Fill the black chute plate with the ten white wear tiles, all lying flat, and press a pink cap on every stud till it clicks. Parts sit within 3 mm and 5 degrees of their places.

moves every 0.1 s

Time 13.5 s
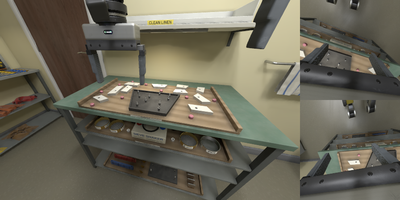C533 R552505286500600500401500511110e599479240 L481529316500600500401500511110e419486281 E507531

hold
B500500504
B500500514
B500500527
L499500500 B500500540
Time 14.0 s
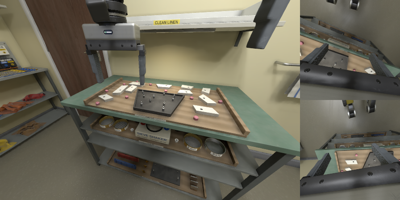C533 R552505286500600500401500511110e600479239 L481529316500600500401500511110e420486283 E507531

B500500551
R499500501 L499500500 B500500561
L499500500 B500500568
B500500572
B500500574
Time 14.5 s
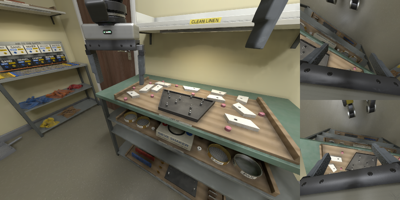C533 R551505286500600500401500511110e600479238 L481529316500600500401500511110e420486284 E507531

B500500573
B500500570
B500500564
B500500556
B500500546
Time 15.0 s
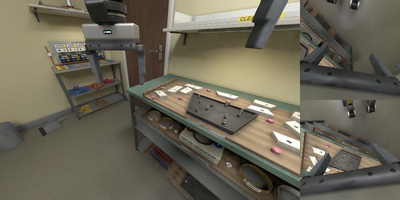C533 R551505286500600500401500511110e600479239 L481529316500600500401500511110e420486283 E507531

B500500534
L501500500 B500500520
R501500499 B501500507
B508500500
L501500500 B520500499
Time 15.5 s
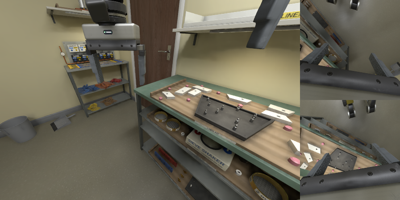C532 R552505286500600500401500511110e599479240 L481529316500600500401500511110e419486281 E507531

B533500500
B544500500
B553500499
B559500499
B563500499
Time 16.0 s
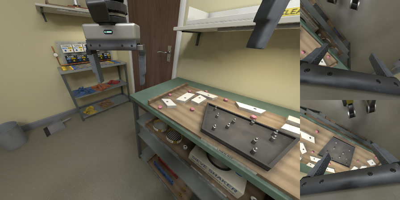C533 R552505286500600500401500511110e599479237 L481529316500600500401500511110e418486278 E507531

B562500499
B559500499
B553500500
B544500500
B533500500
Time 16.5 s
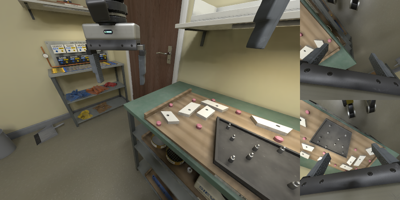C533 R552505286500600500401500511110e599479238 L481529316500600500401500511110e419486279 E507531

B521500499
B509500498
B501500490
B498500474
R501500499 L501500500 B499500456
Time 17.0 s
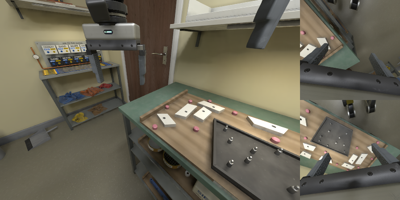C533 R552505286500600500401500511110e599479242 L481529316500600500401500511110e418486280 E507531

B500500444
B501500438
B501500439
B501500447
B500500461
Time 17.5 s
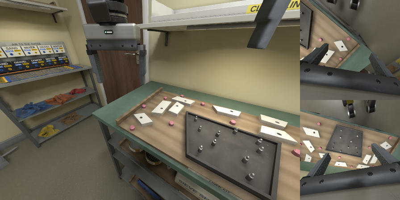C533 R552505286500600500401500511110e599479242 L481529316500600500401500511110e418486280 E507531

B500500478
hold
R499500501 L499500500
hold
hold
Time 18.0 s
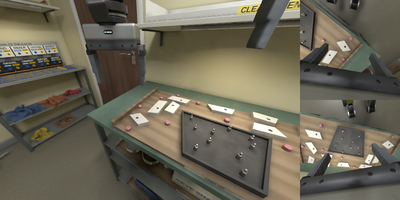C533 R552505286500600500401500511110e599479240 L481529316500600500401500511110e419486281 E507531

hold
hold
R500496500e500496500 L500496500e500496500
R500489500e500489500 L500489500e500489500
R500481500e500482500 L500481500e500482500
R500476500e499478500 L500476500e501478500
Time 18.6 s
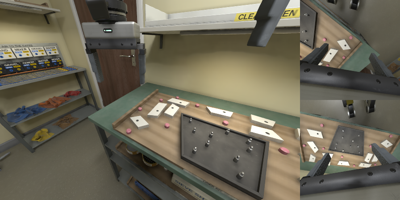C533 R552504286500600500401500511110e599480240 L481528316500600500401500511110e419487281 E507531

R500474500e498477501 L500474500e501477500
R500477500e499478500 L500477500e501478500
R500479500e500479500 L500479500e500479500
R500479500e500479500 L500479500e500479500
R500479500e500479500 L500479500e500479500
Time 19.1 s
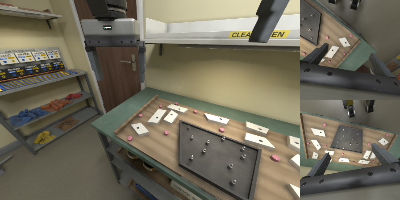C533 R551503286500600500401500511110e599480240 L481527316500600500401500511110e419487281 E507531

R500480500e501480500 L500480500e500479500
R500481500e501480500 L500481500e500480500
R500484500e502481499 L500484500e499481501
R500491500e503486499 L500491500e499486501
hold
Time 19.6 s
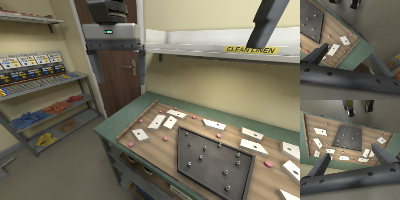C533 R551505286500600500401500511110e599479240 L481529316500600500401500511110e419487281 E507531

hold
hold
hold
hold
E494508
E479531
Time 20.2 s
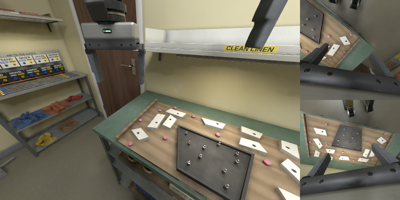C534 R551505287500600500400500510110e599478242 L480529316500600500400500510110e418486280 E506532

E460557
E449573
E453567
E469544
hold
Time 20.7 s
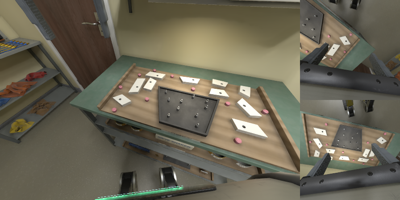C551 R537498298500600500401500489110e594472264 L462522312500600500401500488110e409479264 E494550

hold
hold
hold
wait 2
R501503501500509500460 L501505504500491500460
R502507502500521500460e504504502 L503511509500479500460
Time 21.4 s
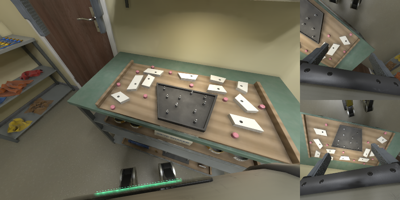C552 R536498299500600500400500493093e594471265 L461522312500600500402500482096e409479264 E493551

R504514503500536500473e508507505 L507521516500465500460
R506522506500547500500e511511507 L510530523500454500485
R508530508500553500500e514513506 L513540531500449500500
R510537510500554500500e516516506 L515548537500447500500
R512544513500554500500e518520508 L516552540500447500500
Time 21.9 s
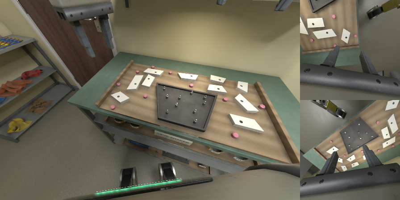C552 R540512302500600500429500570066e600477268 L467541326500600499447499415055e419479272 E493551

R515551515500555500500e520525510 L517553541501447500500e526525535
R517557518500555500500e521528511 L517554541501447500500e523535538
R518561520500555500500e520531511 L517554541501447500500e524541536
R520562521500554500500e519534511 L517553541501447500500e526546533
R522561522501554500500e517533509 L516552539501447500500e529549529
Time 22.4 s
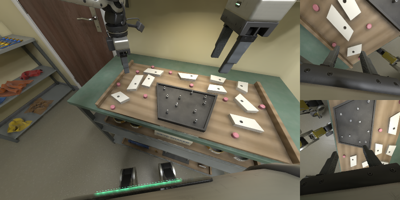C552 R549543312500600499523500597066e610493275 L475569348499600499543500410055e434498291 E493551

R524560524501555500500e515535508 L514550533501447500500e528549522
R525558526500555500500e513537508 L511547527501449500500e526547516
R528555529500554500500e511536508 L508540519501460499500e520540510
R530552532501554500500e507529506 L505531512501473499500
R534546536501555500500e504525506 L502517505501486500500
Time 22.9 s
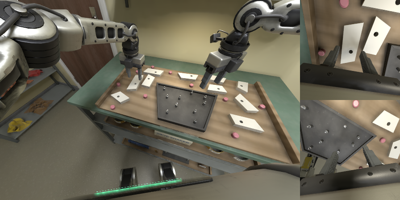C552 R564575327500600500595500530066e617512279 L481593361500600500595500468055e447521299 E493551

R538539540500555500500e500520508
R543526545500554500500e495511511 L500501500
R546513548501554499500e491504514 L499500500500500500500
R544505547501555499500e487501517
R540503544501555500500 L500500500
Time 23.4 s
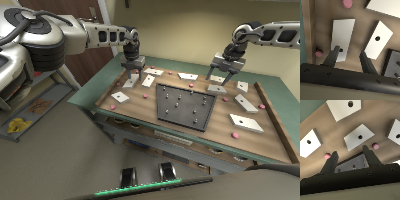C552 R587588350500600499575499434066e614518286 L481594361500600500596500472055e447522299 E493551

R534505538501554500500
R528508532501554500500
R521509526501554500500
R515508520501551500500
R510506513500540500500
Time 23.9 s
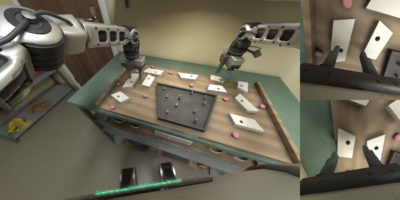C552 R602593366500600500484500401066e605522296 L481594361500600500596500472055e447522299 E493551

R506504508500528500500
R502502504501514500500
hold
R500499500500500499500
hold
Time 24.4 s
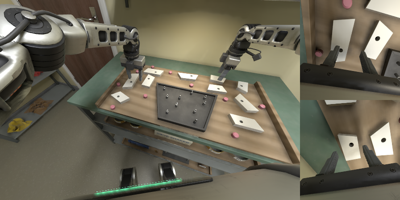C552 R603594368500600500459500409066e603523297 L481594361500600500596500472055e447522299 E493551

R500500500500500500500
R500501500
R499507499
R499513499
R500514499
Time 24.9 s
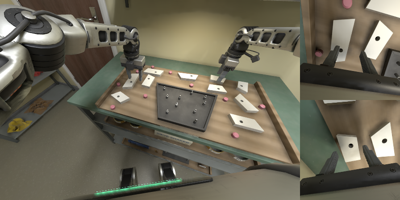C552 R603597368500600500459500409066e603524298 L481594361500600500596500472055e448522299 E493551

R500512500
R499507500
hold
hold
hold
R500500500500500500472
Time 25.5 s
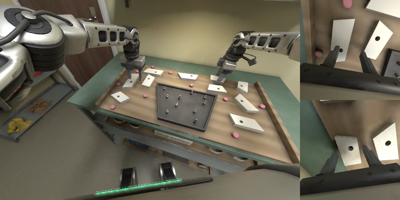C552 R603600368500600500459500409066e602526298 L481594361500600500596500472055e448522299 E493551

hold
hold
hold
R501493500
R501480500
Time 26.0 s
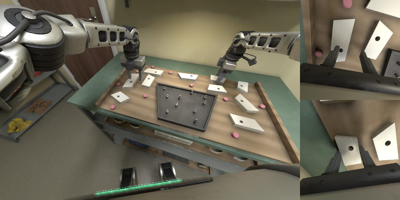C552 R603599367500600500459500409048e602526298 L481594361500600500596500472055e447522299 E493551

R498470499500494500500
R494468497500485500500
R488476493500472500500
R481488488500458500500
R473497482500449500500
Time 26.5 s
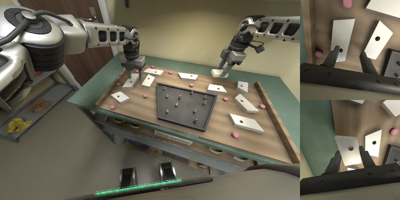C552 R598587365500600500500500400048e606519294 L481594361500600500596500472055e447522299 E493551

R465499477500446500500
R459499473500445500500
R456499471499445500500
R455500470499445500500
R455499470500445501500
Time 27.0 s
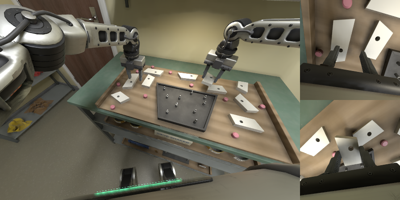C552 R576587350501600500586499449048e611518289 L481594361500600500596500472055e447522299 E493551

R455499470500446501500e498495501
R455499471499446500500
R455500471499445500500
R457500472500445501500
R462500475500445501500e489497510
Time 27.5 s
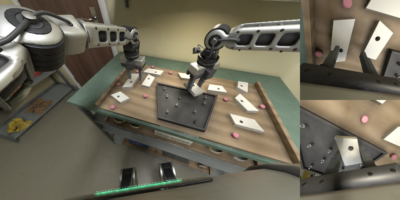C552 R552587334500600500588500548048e608517291 L481594361500600500596500472055e448522299 E493551

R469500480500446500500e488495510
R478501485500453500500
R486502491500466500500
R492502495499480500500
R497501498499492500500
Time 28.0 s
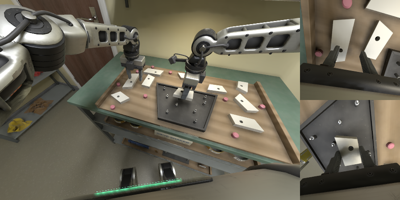C552 R541588327500600500532500595048e603516295 L481594361500600500596500472055e447522299 E493551

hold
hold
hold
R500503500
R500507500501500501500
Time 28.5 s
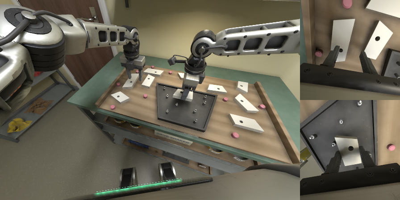C552 R541589327500600500531500595048e603517296 L481594361500600500596500472055e448522299 E493551

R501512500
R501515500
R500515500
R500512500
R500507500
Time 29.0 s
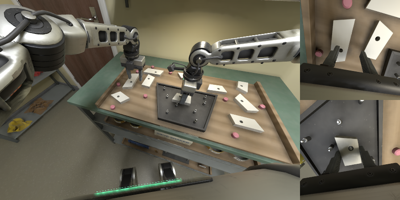C552 R541597327499600500530500595048e603520296 L481594361500600500596500472055e447522299 E493551

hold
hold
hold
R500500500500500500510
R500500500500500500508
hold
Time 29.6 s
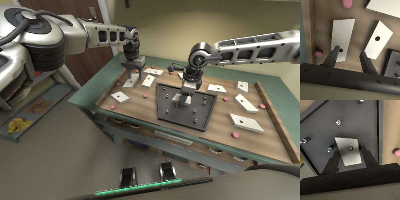C552 R541597327499600501530500595056e603521296 L481594361500600500596500472055e447522299 E493551

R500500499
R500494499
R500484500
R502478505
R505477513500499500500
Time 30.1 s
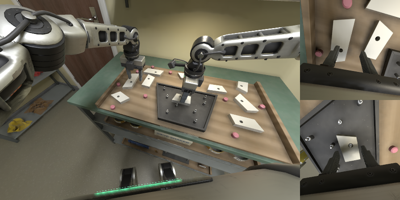C552 R541591328499600501530500595056e604519295 L481594361500600500596500472055e448522299 E493551

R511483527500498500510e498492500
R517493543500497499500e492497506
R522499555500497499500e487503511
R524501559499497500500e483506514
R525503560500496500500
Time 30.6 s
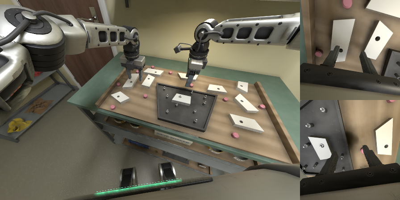C552 R551587351500600499526501597066e599518299 L481594361500600500596500472055e447522299 E493551

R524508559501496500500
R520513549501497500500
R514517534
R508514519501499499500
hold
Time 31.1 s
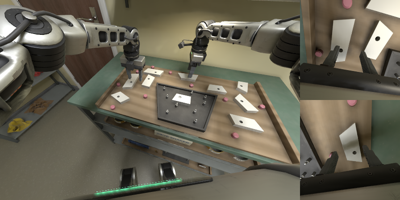C552 R560593373500600500521501598066e586526307 L481594361500600500596500472055e447522299 E493551

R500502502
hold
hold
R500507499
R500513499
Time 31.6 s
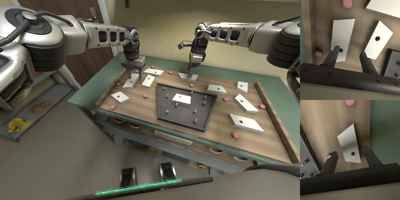C552 R560594374500600500521500598066e586526308 L481594361500600500596500472055e448522299 E493551

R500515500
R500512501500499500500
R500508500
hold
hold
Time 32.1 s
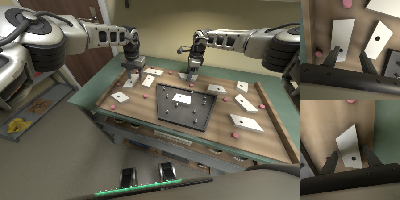C552 R560600374500600500520500598066e585529308 L481594361500600500596500472055e448522299 E493551

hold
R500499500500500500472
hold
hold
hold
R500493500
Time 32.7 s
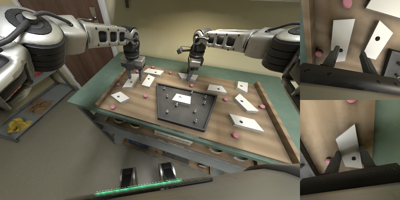C552 R560600374500600500520500598048e585529308 L481594361500600500596500472055e448522299 E493551

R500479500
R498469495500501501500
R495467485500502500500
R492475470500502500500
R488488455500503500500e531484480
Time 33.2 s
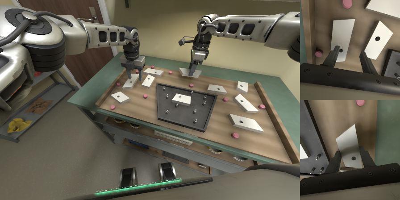C552 R558586364500600500523499597048e592521304 L481594361500600500596500472055e448522299 E493551

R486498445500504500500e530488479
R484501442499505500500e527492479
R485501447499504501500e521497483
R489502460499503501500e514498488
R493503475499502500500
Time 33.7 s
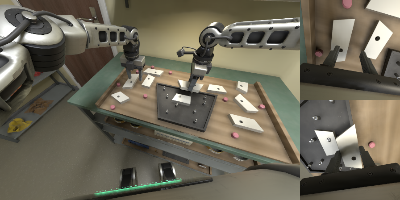C552 R551587339500600500530500595048e605518294 L481594361500600500596500472055e447522299 E493551

hold
R499499498
R500499500
hold
L497497502500500500511
L490492506
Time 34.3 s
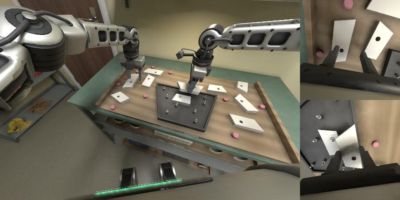C552 R550588337500600500530500595048e606518294 L480593362500600500596500472066e447522299 E493551

L485492509
L483499510
L487505508
L493504504
hold
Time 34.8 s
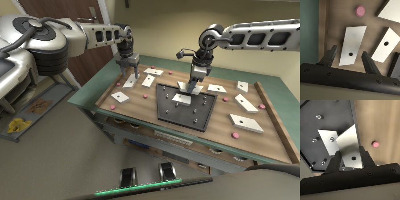C552 R550588337500600500530500595048e606518294 L474593365500600500596500472066e447525300 E493551

hold
hold
R500502500 L501504500
R500506500501500500500 L502508499
R500510500 L502511499
R500513499 L501510499
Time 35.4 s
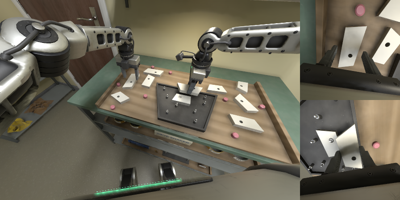C552 R550590337500600501530499595048e606519294 L474596365500600500596500472066e447526300 E493551

R499513500 L500509499
R500510500 L500507500
R500505500 L500504500
L500501500
hold
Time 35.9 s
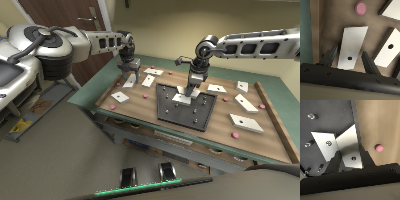C552 R550595337500600501530500595048e605521295 L474599365500600500596500472066e448528300 E493551

hold
R500500500500500500510 L500500500500500500472
R500500499500500500508
R500500499
hold
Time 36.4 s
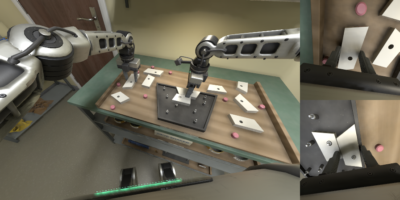C552 R550595337500600501530499595056e605521295 L474599365500600500596500472048e448528300 E493551

R500498500 L500498500
R500489500 L500487500
R501480500500501500500 L501474499500499500500
R506480500500506500500 L504467496500494500500
R513485502500513500510 L511469490500487500500
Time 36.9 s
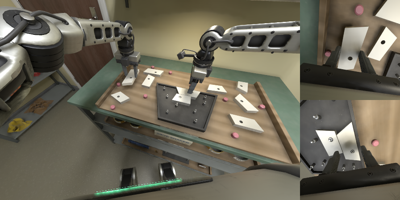C552 R552588337500600501536499593056e607519293 L476589364500600500598500478049e447522299 E493551

R526493505500523500500 L522480481500477500500
R538498507500531500500 L533492471500469500500
R551500509500535500500e519502479 L542499463500466500500
R561500511500536500500e520503476 L547499458500465500500
R565500512500536500500e517506479 L550499456499464500500e516484494
